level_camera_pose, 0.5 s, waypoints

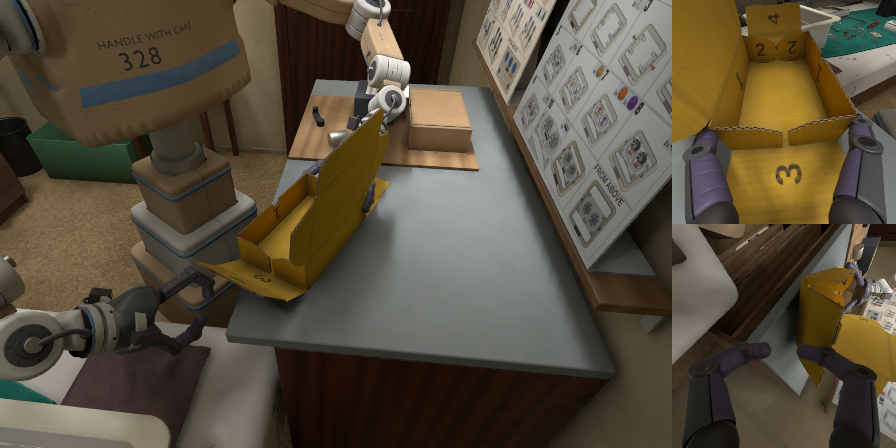R -187 489 358, 57 55 61, 31 -83 46, 27, tips 0 -22 130, 0 21 130. L -3 492 639, -49 47 -74, -83 0 56, 126, tips 0 79 144, 0 -78 143. Base. Camera 535, 0 67 74, 100 -1 0
R453622340557555561531417546027t500500500i500500500 L499623410451547426417500556126t500500500i500500500 B500500500

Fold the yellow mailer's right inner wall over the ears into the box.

R454622340557555561531417546027i500500499 L499624410451547426417500555125t500459509i500542509
